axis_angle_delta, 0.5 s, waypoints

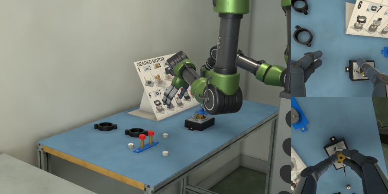R 411 -241 126, -2 0 -100, -96 29 2, 9, tips 0 -13 145, 12 14 147, -12 14 147. L 474 -61 146, 42 -16 -89, -4 -99 15, 79, tips 0 49 145, 12 -47 147, -12 -48 147. Base. Camera -541 1368 646, 61 -74 -27, -77 -64 1

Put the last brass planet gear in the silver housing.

right position: 0.7 2.5 -0.5; rotation: 0.20 -0.06 0.98 2.8; gripper: 0.0; thumb: 0.0 1.3 -0.6; index: 0.0 -1.0 -0.4; middle: 0.0 -1.1 -0.4
left position: 4.2 9.2 0.4; rotation: -0.59 -0.66 0.46 22.1; gripper: 8.0; thumb: 0.0 0.0 0.0; index: 0.0 0.0 0.0; middle: 0.0 0.0 0.0
base: 0.0 0.0 0.0
